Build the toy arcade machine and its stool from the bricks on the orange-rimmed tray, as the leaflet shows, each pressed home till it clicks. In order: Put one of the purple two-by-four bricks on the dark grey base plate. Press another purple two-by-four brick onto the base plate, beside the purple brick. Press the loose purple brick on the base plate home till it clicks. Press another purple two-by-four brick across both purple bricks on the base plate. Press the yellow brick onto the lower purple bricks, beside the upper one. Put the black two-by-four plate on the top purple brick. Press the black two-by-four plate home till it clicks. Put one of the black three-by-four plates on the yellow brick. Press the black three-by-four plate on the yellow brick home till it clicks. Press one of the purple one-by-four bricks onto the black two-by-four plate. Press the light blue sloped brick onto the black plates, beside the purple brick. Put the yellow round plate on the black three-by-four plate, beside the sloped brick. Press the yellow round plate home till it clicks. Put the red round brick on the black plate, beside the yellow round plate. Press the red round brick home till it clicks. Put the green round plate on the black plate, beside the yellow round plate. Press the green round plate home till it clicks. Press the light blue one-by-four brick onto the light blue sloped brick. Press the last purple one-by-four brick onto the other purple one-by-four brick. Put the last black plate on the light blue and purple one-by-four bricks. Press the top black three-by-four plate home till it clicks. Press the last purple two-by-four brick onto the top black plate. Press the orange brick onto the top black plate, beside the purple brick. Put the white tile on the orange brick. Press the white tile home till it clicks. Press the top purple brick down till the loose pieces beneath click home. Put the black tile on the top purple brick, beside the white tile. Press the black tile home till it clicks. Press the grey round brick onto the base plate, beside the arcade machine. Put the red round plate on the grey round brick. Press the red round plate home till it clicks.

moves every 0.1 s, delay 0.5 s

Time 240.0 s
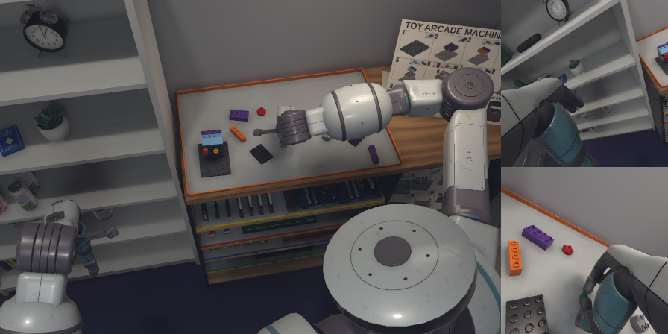C556 R524787473501600507509493599001t525542633i527572635m509555580e634713449 L408726355500600500547500412119t521514652i530370654m506370654e410730234

R448488475500510500500e434491491
R451487477501509500500e438480484
R459489480501508500500e448480483
R466491484500506500500e458487485
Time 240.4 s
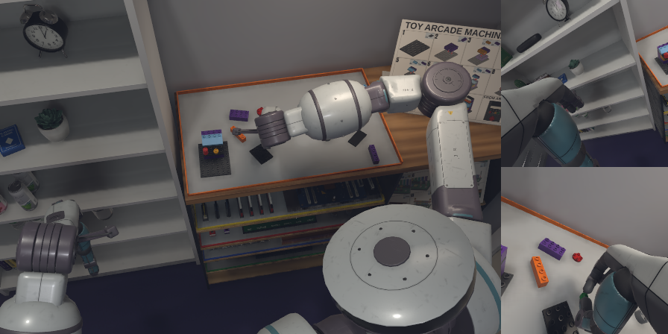C556 R508781466501600507519493598001t525542633i527572635m509555580e612708450 L408725355500600500547500412119t521514652i530370654m506370654e410729234

R476494489500505500500
R484496493500503500500
R492498496
hold
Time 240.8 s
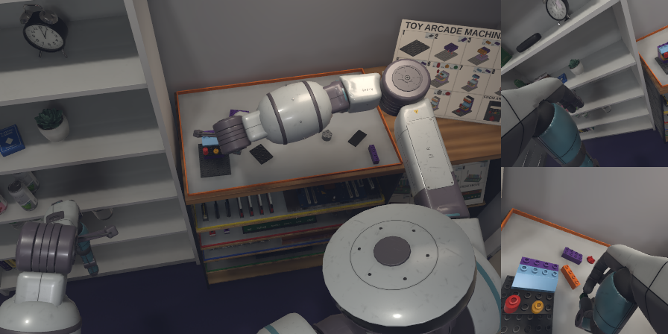C556 R488776457503600507532493594001t525542633i527572635m509555580e586702446 L407726355500600500547500412119t521514652i530370654m506370654e410729234

hold
hold
R500504501
R499508501
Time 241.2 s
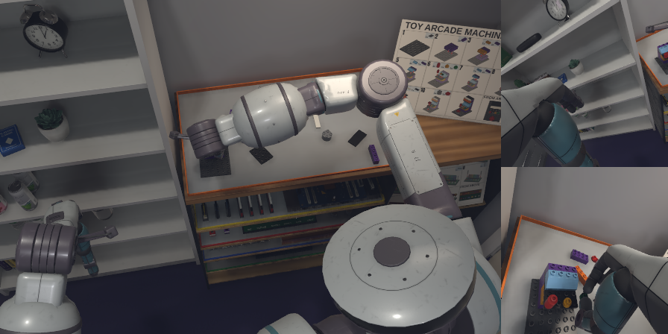C556 R478774452503600507538493592001t525542633i527572635m509555580e577701443 L407726355500600500547500412119t521514652i530370654m506370654e410730234

R499510501
R499508500
R499505500
R499503500
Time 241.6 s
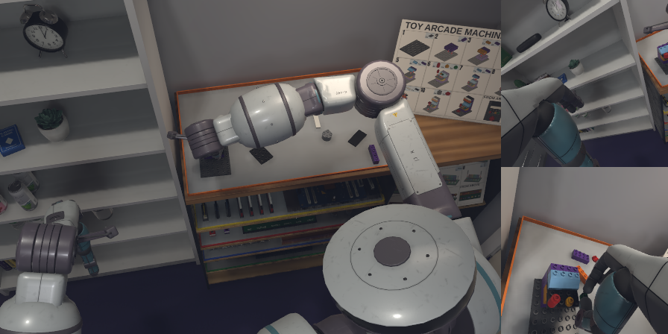C556 R478774452503600507538493592001t525542633i527572635m509555580e577701443 L408726355500600500547500412119t521514652i530370654m506370654e410730234

hold
hold
hold
hold
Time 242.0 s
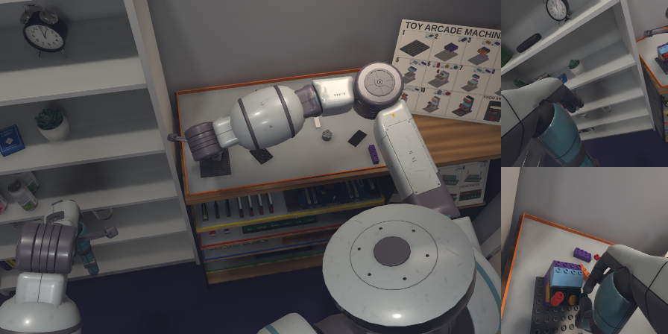C556 R478777452503600507538493592001t525542633i527572635m509555580e577703443 L407726355500600500547500412119t521514652i530370654m506370654e410730234

R500500500
R500501500
R500502500
R500502500
R500502500
Rt500503499m500500501
R500502500t500502500i500499500m500500502
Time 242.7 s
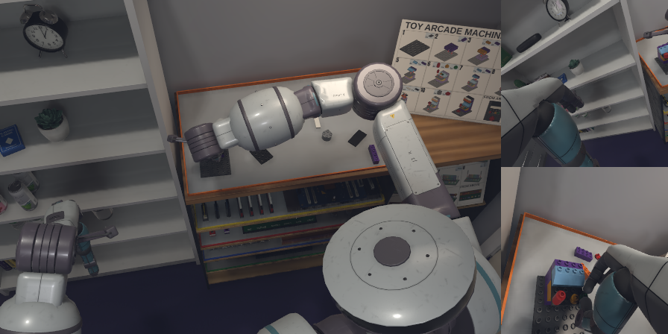C556 R478778452503600507538493592001t525542633i527572635m509555580e576704444 L407726355500600500547500412119t521514652i530370654m506370654e410730234

R500503500m500499503
Ri500498500
R500503500t500502499
Rt500503499i500497499
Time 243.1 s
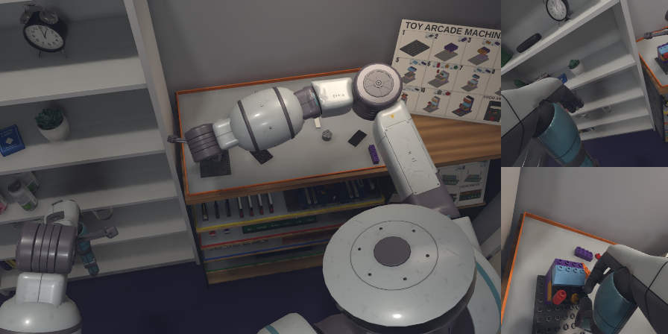C556 R478778452503600507538493592001t525542632i527572635m509555580e576704444 L408726355500600500547500412119t521514652i530370654m506370654e410730234

R500504500m500501499
Rm500501498
hold
hold
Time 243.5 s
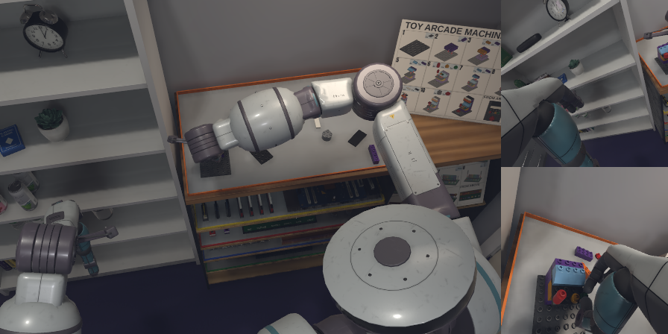C556 R478778452503600507538493592000t524543632i527572635m509554583e576704444 L408726355500600500547500412119t521514652i530370654m506370654e410730234

hold
Rm500500501
Rm500499502
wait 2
R500504500m500500501
R500505500
R500506500
hold
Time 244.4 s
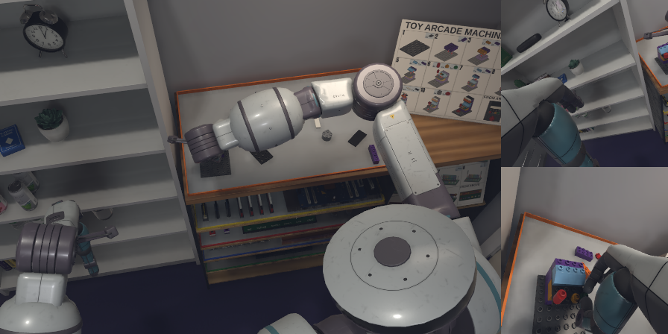C556 R478779452503600507538493592000t524543632i527572635m509554583e576704444 L408726355500600500547500412119t521514652i530370654m506370654e410730234

R500507500
R500508500
hold
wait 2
R500505500
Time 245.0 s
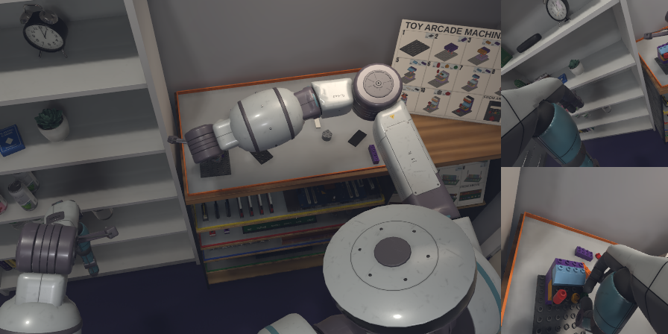C556 R478779452503600507538493592000t524543632i527573635m509554584e576704444 L408725355500600500547500412119t521514652i530370654m506370654e410730234

R500504500
R500502500
R500501500m500500499e499495498
R500501500e499492497
R500501499e498490496
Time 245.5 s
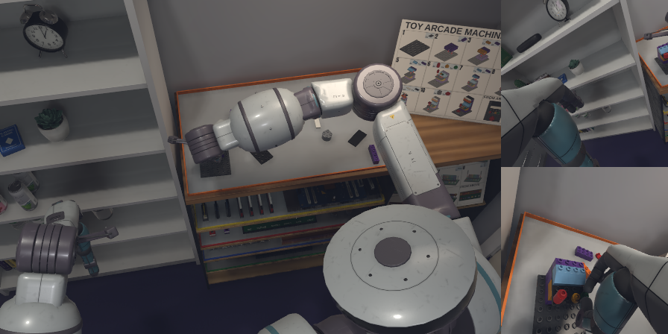C556 R478779452503600507538493592000t524543632i527573635m509555584e576705444 L408725355500600500547500412119t521514652i530370654m506370654e410730234

Rt501503499e499489496
R500501499e498490496
Re499493497
R500502500
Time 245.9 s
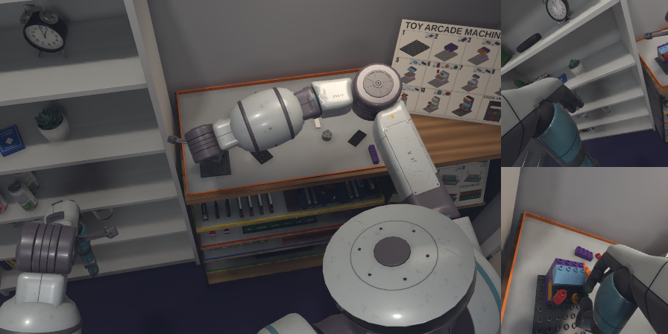C556 R477779453503600507538493592000t524543633i527572635m509555583e576703443 L408726355500600500547500412119t521514652i530370654m506370654e410730234

R500503500
hold
hold
hold
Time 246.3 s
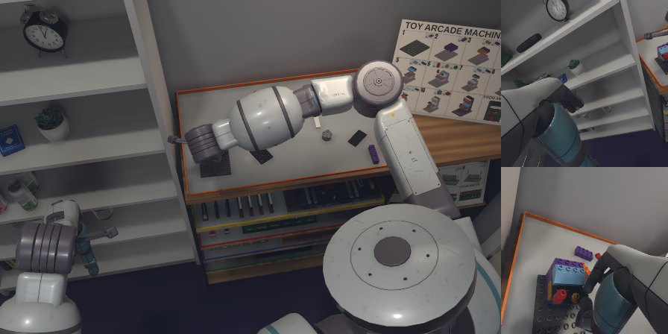C556 R478779452503600507538493592000t524543633i527572635m509554583e576699442 L408726355500600500547500412119t521514652i530370654m506370654e410730234

R499504501
hold
R498504501
R498505501
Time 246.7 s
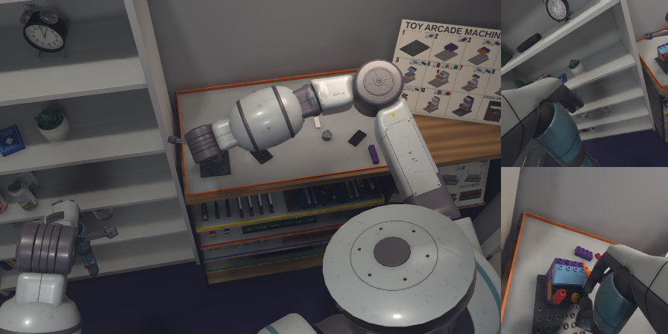C556 R478779452503600507538493592000t524543633i527572635m509554583e576699442 L408725355500600500547500412119t521514652i530370654m506370654e410730234

R498506501
hold
R499507500
hold
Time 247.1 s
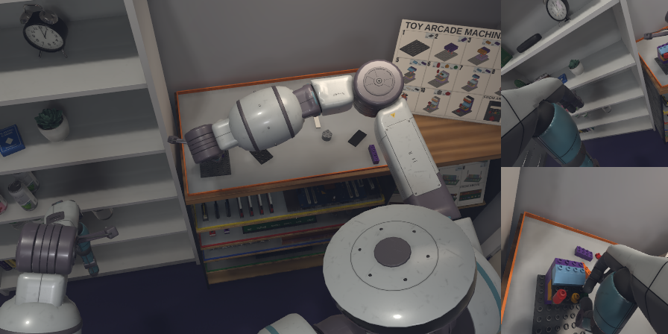C556 R478779452503600507538493592000t524543632i527572635m509554583e575699442 L408725355500600500547500412119t521514652i530370654m506370654e410730234

Rt501504499m500501498
hold
Rm500501497
hold
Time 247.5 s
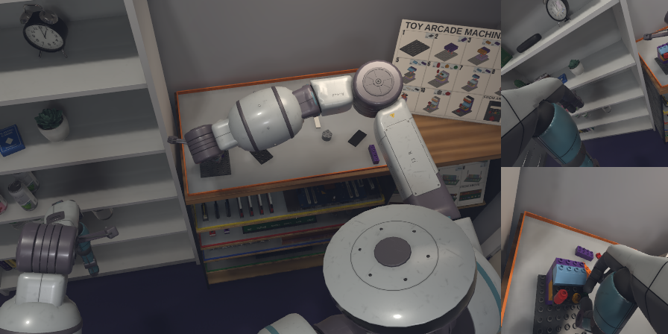C556 R477779453503600507538492592001t524542633i527572635m509554583e575700442 L408726355500600500547500412119t521514652i530370654m506370654e410730234

hold
R499504499
hold
R500503498
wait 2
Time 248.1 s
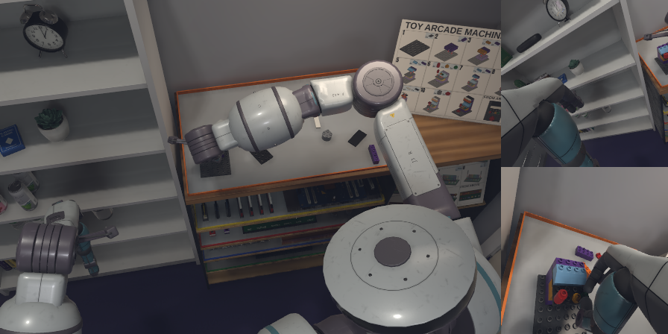C556 R478780453503600507538492592001t524543633i527572634m509556580e575700442 L408725355500600500547500412119t521514652i530370654m506370654e410730234

hold
R500503498
hold
hold
R500502499m500500499
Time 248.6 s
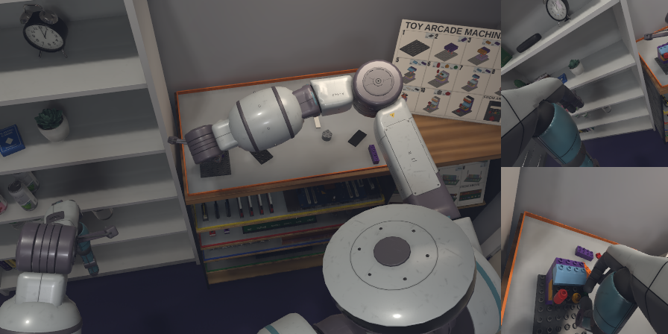C556 R478780453503600507538492592001t524543633i527573635m509556580e575700442 L408726355500600500547500412119t521514652i530370654m506370654e410730234

R499501499t501502499
Rm500500501
R499500499
R499499500
R499497500m500499502
